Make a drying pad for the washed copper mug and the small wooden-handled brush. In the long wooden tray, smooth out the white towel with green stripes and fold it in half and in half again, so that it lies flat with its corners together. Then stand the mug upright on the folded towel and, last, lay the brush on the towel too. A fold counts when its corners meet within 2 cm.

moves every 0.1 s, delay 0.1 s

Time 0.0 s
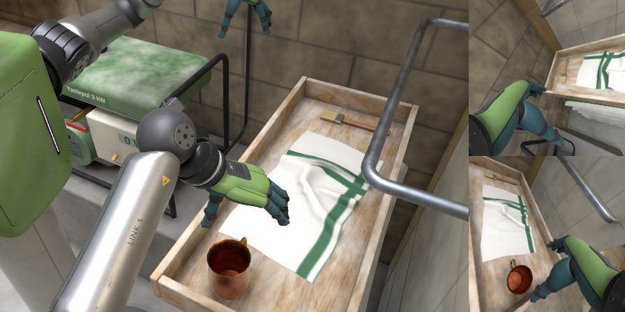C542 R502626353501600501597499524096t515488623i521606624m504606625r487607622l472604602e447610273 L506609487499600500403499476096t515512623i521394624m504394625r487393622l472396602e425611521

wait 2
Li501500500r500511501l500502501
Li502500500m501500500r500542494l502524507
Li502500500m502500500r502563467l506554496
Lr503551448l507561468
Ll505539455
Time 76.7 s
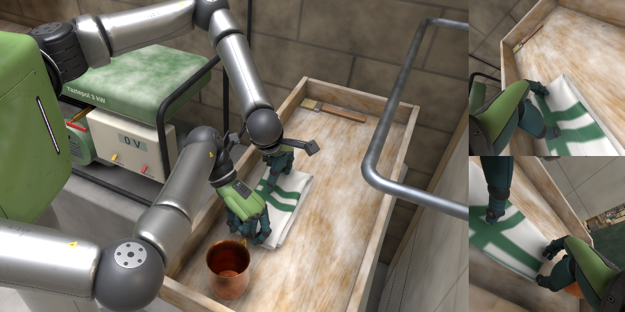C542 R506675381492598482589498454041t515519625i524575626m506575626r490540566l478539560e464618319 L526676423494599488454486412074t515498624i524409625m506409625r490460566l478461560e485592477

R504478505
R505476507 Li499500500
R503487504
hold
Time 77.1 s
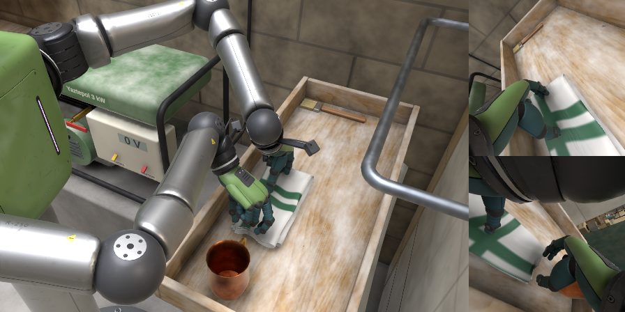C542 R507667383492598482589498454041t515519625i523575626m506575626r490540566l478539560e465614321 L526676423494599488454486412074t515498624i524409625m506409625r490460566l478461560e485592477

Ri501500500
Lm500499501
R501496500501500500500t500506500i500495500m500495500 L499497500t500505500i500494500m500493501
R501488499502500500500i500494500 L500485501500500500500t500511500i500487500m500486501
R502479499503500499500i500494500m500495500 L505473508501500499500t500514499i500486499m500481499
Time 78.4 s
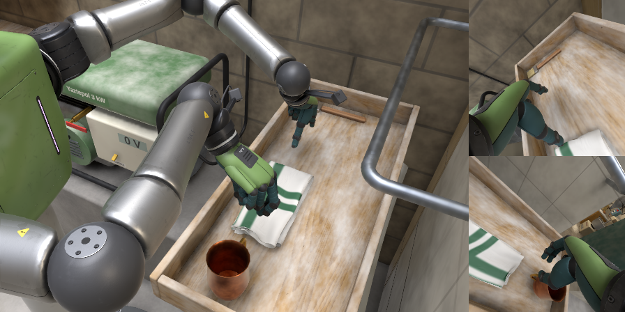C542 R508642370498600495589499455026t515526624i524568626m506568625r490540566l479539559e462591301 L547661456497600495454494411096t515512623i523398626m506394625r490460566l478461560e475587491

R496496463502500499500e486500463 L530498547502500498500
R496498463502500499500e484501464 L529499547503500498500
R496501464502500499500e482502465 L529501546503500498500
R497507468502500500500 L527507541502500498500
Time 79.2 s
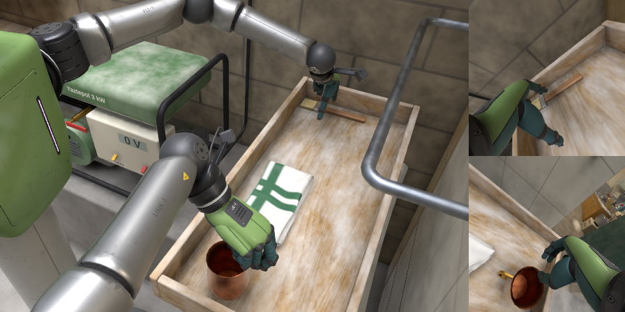C542 R505648347500600500589500455027t515526625i524568626m506568625r490540566l479539560e451596278 L567668489499600500454499411096t515512623i523398626m506394625r490460566l478461560e477593489

L502508504
L500503501500500499500
hold
hold
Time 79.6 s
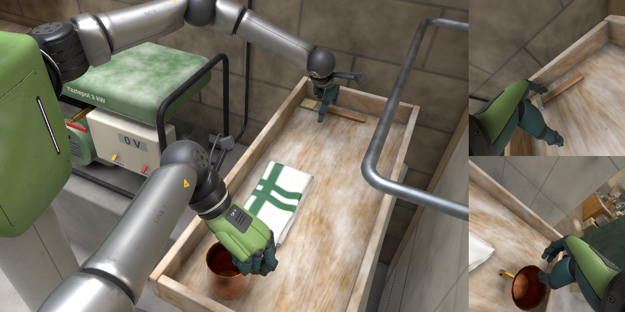C542 R506649347500600500589500455027t515526625i524568626m506568625r490540566l479539560e452597278 L568670491500600500454500411096t515512623i523398626m506394625r490460566l478461560e477594489

R500500500
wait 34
R500504500 L502502502
R500508500 L504504504
R500512501 L504508505
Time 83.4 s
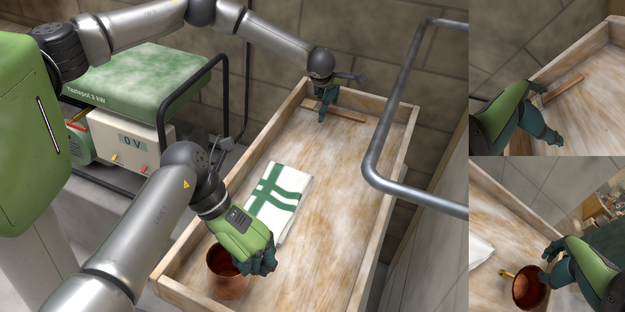C542 R506651347500600500589500455027t515526625i524568626m506568625r490540566l479539560e452597278 L569671491500600500454500411096t515512623i523398625m506394625r490460566l478461560e478595488

R500515501 L503511505
R499516501 L502513503
R500515501e501505502 L502513501
R500512501 L500511500
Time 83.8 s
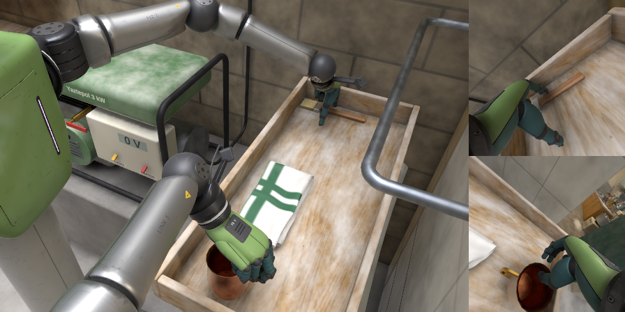C542 R505657348500600500589500454027t515526625i524568626m506568625r490540566l479539560e452601279 L570676493500600500454500411096t515512623i523398625m506394625r490460566l478461560e479597487

R500508500 L500507500
L500504500
hold
R500500500
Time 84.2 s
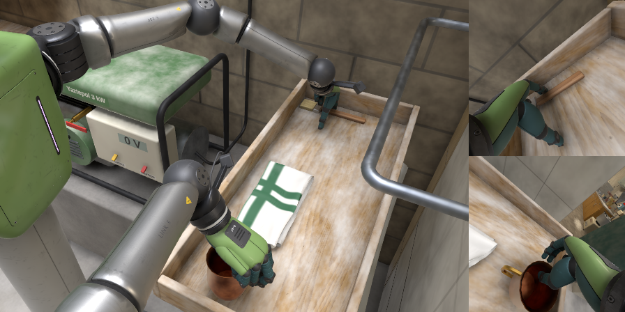C542 R505660348500600500589500454027t515526625i524568626m506568625r490540566l479539560e452602279 L570678493500600500454500411096t515512623i523398625m506394625r490460566l478461560e479598486

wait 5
Rt500506500i500494500m500495500 Lt500489502i500503500m500506500
Li500503500
Ri500494500m500494500 Lm500506500
Rt500505500i500494500m500494500 Lt500495500i501494498m500506500
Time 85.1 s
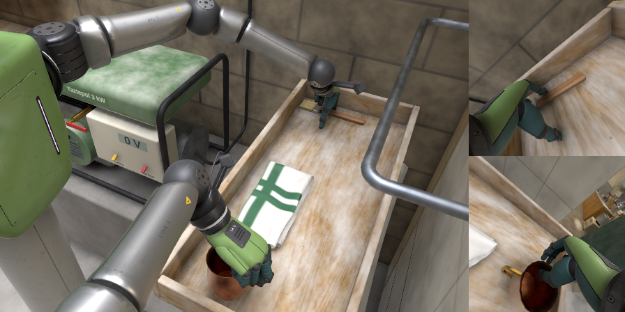C542 R505660348500600500589500454016t515531625i524563626m506563626r490540566l479539560e452602279 L570678493500600500454500411086t515502625i523403627m506399625r490460566l478461560e479598486

Rt500504500i500494500m500495500 Lt500496500m500506500
Rt500505500i500494500m500494500 Lt500496500m500506501
Rt500505500i500494500m500494500 Lt500495500m500506501
Rt500505500i500494500m500494500 Lt500495500m500506501
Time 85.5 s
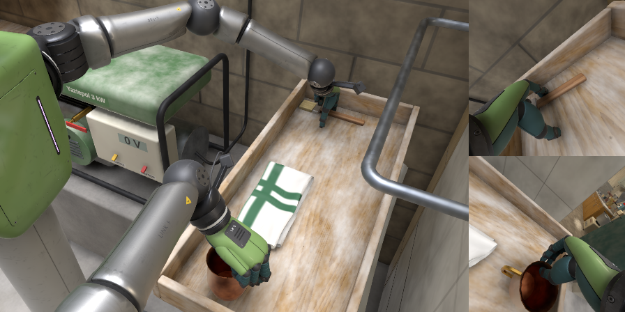C542 R505660348500600500589500454004t515536625i524556626m506556626r490540566l479539560e452602279 L570678493500600500454500411080t515497625i524401626m506405625r490460566l478461560e479598486

Rt500506500i500495500m500495500 Lt500496500m500505500
Ri500497499m500499499 Lt500496500m500505500
Rt500506497i499496498m500498498r500500499l500500499 Lt500496500m500505500
Rt501511495i498494497m500496497r500500497l500500497 Lt500496500m500505500
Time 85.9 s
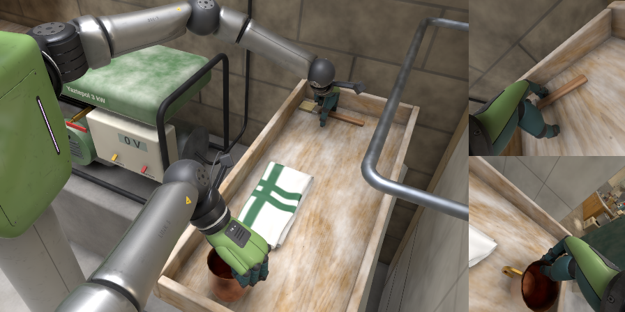C542 R505659348500600500589500454000t515539625i524551626m506552625r490540566l479539560e452602279 L570678493500600500454500411072t515492624i524400626m506410626r490460566l478461560e479598486

Rt502515493i498494497m500494497l501500497 Lt500496500m500505500
Rt502516494i499496498m500496498r500500497 Lt500497500m500505500
Rt503517494i499496498m500495498r500500497l501501497 Lt500497500m500505500
Lt500497500m500505500
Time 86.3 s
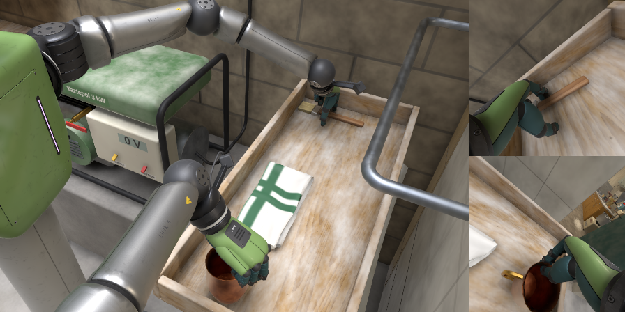C542 R505660348500600500589500454000t515539624i523549625m506550624r490540562l479539556e452602279 L570678493500600500454500411065t515488624i524400626m506416626r490460566l478461560e479598486

Rr500500497 Lt500497500m500505500
Rr500500497l500500498 Lt500497500m500505500
Lm500505500
Rr500501497l500500498 Lt500497500m500505500
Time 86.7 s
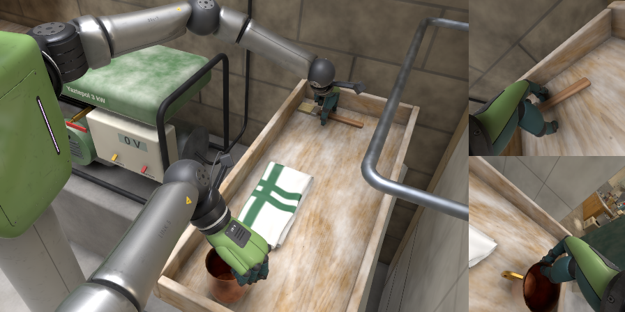C542 R505659348500600500589500454000t515539624i523549625m507550624r490540559l479540553e452602279 L570678493500600500454500411060t515485624i524400626m506421626r490460566l478461560e479598486

Lm500505500
Lt500498500m500505500
Rr500501499l500501499 Lt500498500m500505500
Lt500498500m500505500
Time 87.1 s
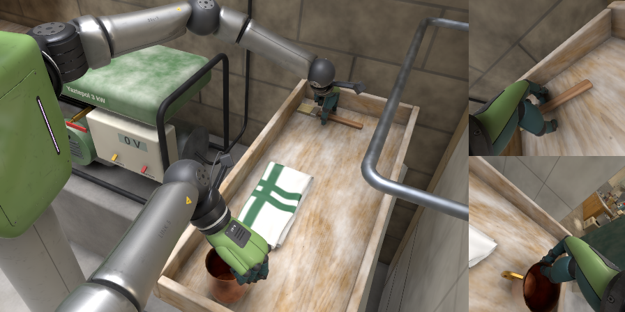C542 R505659348500600500589500454000t515539624i523549625m507550624r490541557l479540552e452602279 L570678493500600500454500411054t515483625i524400626m506426626r490460566l478461560e479598486

Lt500497500m500505500
Ri499497498r499501499l500501499 Lm500505500
Lt500497500m500506500
Lt500497500m500505500
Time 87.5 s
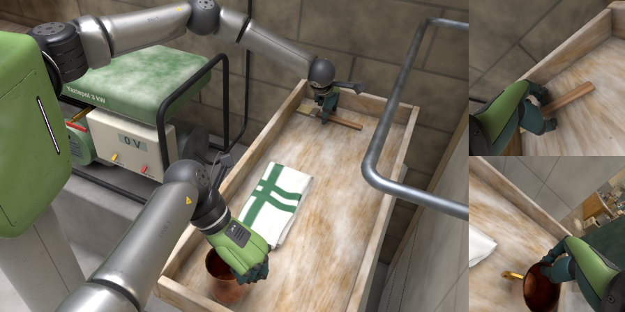C542 R505660348500600500589500454000t515539624i523549625m507550624r490542556l478542551e452602279 L570678493500600500454500411049t515480625i524400626m506432626r490460566l478461560e479598486

Lt500497500m500506500
Lt500497500m500506500
Lt500497500m500506500
Lt500497500m500506500
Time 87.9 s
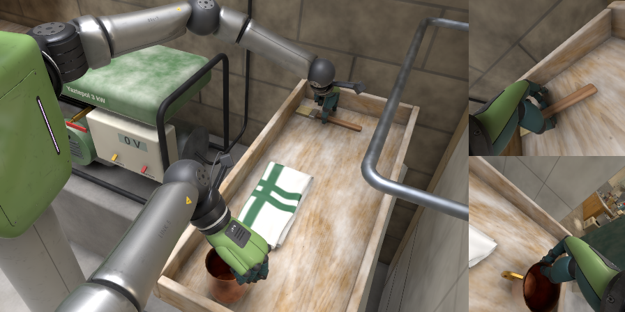C542 R505660348500600500589500454000t515539624i523549625m507550624r490542556l478542551e452602279 L570678493500600500454500411042t515476625i524400626m506439626r490460566l478461560e479598486

Rt504517494m499494497r500501500 Lt500497500m500506500
Lt500498499i500497499m500502499
Lt501490497i500501500m500504497r500500498l501500498
Lt501482495i500505501m500507495r500500497
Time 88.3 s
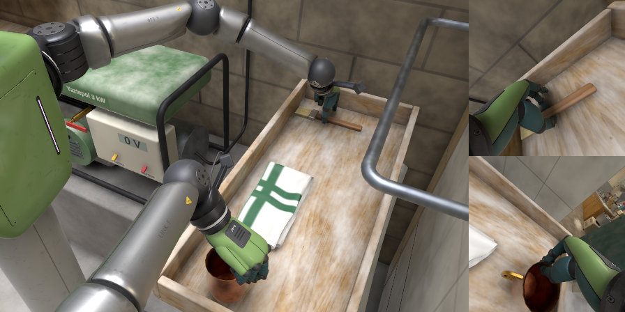C542 R505659348500600500589500454000t515539624i523549625m507550624r490543556l478542551e452602279 L570678493500600500454500411039t516475624i523401626m506441626r490460566l479461559e479598486

Lt501481495i500506502m500509496l501500497
Lt500484495m500511495r500500497
Lt498487496m499513494r500500497l500500498
Lm499514494l500500498
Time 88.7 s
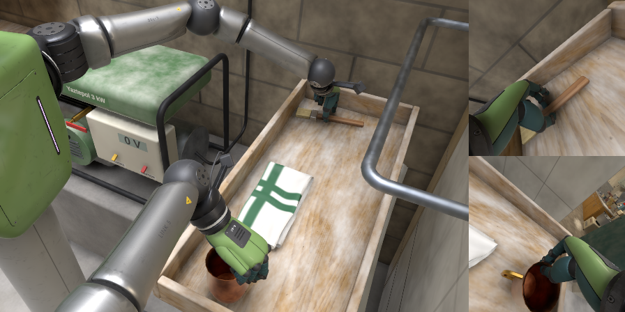C542 R505659348500600500589500454000t515539624i523549625m507550624r490543556l478542551e452602279 L570678493500600500454500411032t518470623i523407628m507440626r491460562l479461556e479598486

Lr500500497l500500498
hold
Lt496487496r500500497l500499498
hold
Rt504517494i500498499
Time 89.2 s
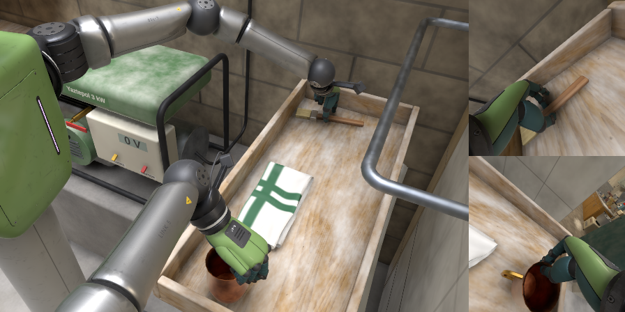C542 R505660348500600500589500454000t515539624i523549625m507550624r490543556l478542551e452602279 L570678493500600500454500411032t518470623i523407628m506440626r491460558l479460553e479598486

Lr499499498l500499498
hold
R500495500 L500500500501500500500
R500486500500500501500 L500499500t495487496i501500500r500498499l500499499
R502476503501501502500 L500498500502500499500t495488496i500502500m499513494
